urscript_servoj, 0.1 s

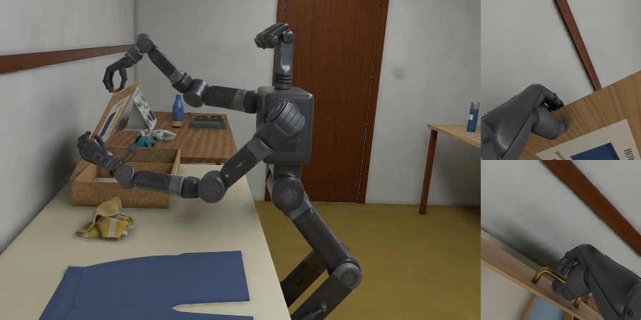R joints 91 27 -39 63 45 -96 17, 645 -272 1225, 5 0 -100, 100 0 5, 20, tips 15 29 124, 21 64 125, 4 64 126, -13 65 122, -27 67 109. L joints 41 -6 -10 55 143 -30 -51, 680 -6 1082, 31 -89 32, -85 -41 -34, 15, tips 15 -31 124, 21 -61 126, 4 -61 125, -12 -62 121, -28 -64 109. Torso joints 323. Base. Camera 277 1745 1447, -8 -97 -24, -100 7 5
servoj([1.5849, 0.4716, -0.6854, 1.1001, 0.7887, -1.6709, 0.3014]) # right
rq_move(201) # right
set_thumb([0.015, 0.029, 0.124]) # right
set_index([0.021, 0.064, 0.125]) # right
set_middle([0.004, 0.064, 0.126]) # right
set_ring([-0.013, 0.065, 0.122]) # right
set_little([-0.027, 0.067, 0.109]) # right
servoj([0.7130, -0.1103, -0.1674, 0.9606, 2.4967, -0.5158, -0.8834]) # left
rq_move(215) # left
set_thumb([0.015, -0.031, 0.124]) # left
set_index([0.021, -0.061, 0.126]) # left
set_middle([0.004, -0.061, 0.125]) # left
set_ring([-0.012, -0.062, 0.121]) # left
set_little([-0.028, -0.064, 0.109]) # left
set_torso([0.323])
set_base([0.000, 0.000, 0.0000])

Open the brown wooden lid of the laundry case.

servoj([1.6131, 0.4886, -0.6659, 1.1577, 0.7943, -1.7136, 0.3202]) # right
rq_move(202) # right
set_thumb([0.015, 0.030, 0.124]) # right
servoj([0.7137, -0.1115, -0.1671, 0.9603, 2.4966, -0.5149, -0.8845]) # left
rq_move(220) # left
set_thumb([0.015, -0.034, 0.124]) # left
set_base([0.000, 0.000, 0.0001])
